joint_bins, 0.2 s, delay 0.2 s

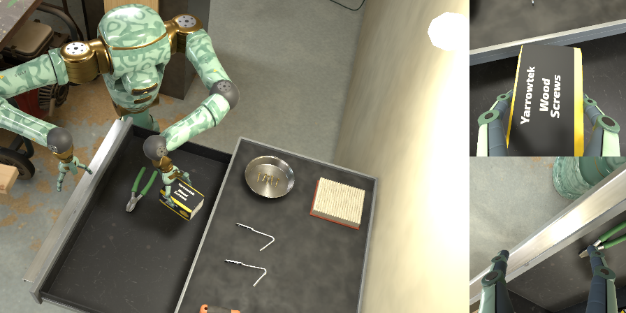R joints 99 93 -106 134 81 -77 -59, 272 -290 977, 11 5 -99, -18 98 3, 83, tips 0 -49 97, 0 49 97. L joints 93 4 -96 83 -118 93 18, 459 -44 1008, 44 23 -87, 47 -88 0, 65, tips 0 39 97, 0 -38 97. Torso joints 422. Camera 1097 -378 2196, -47 36 -80, 48 87 12

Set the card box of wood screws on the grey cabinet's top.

126 134 131 129 130 130 94 255 128 128 128 128 128 128 133 139 130 116 131 130 119 154 128 128 128 128 128 128 128
